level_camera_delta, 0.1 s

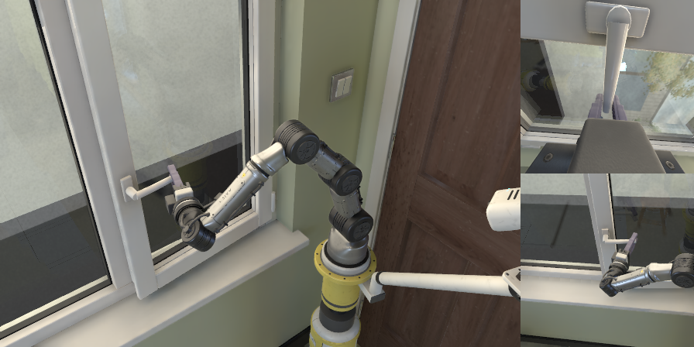R -222 740 981, -37 0 93, 0 -100 0, 17. Camera 1908, 0 60 80, 100 0 0

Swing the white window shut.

R484502516500506500483
